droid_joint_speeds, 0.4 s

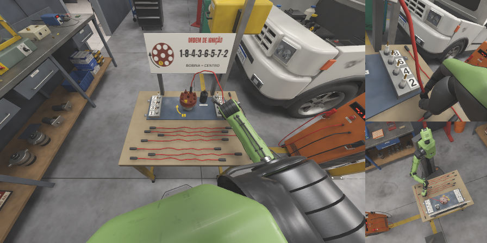R joints 1 35 114 -95 79, 458 -403 110, 17 3 -98, 33 -94 3, 2, tips 15 35 124, 17 59 125, 7 45 62, -10 43 56. Torso joints 775. Base. Head -18 56. Camera 118 -22 698, 53 -17 -83, -31 -95 0

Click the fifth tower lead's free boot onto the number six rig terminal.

[0.00, 0.00, -0.01, 0.00, -0.01, 1.00, -0.002, 0.003, -0.003, 0.001, -0.003, -0.001, 0.000, 0.000, 0.000, 0.000, 0.000, 0.000, 0.000, 0.000, 0.000, -0.383, 0.00, 0.00]
